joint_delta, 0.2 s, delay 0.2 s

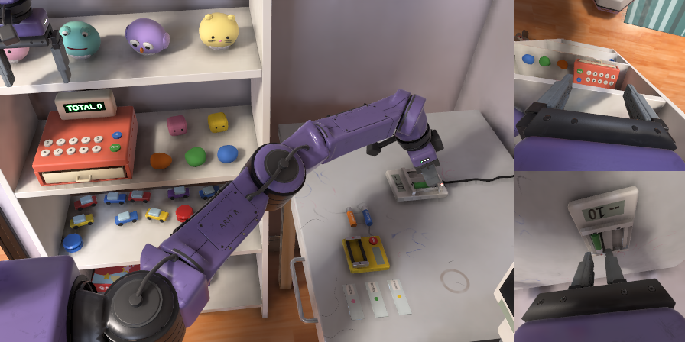R joints 98 36 -68 30 68 -69 52, 460 -823 817, -1 -47 -88, 100 -2 0, 24. L joints 123 -14 76 25 -1 -142 96, 556 -31 1078, 0 0 -100, 0 100 0, 94. Torso joints 597. Camera -250 -364 1586, 70 -7 -71, -11 -99 -1

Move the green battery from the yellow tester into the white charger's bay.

R483497511509499523490500
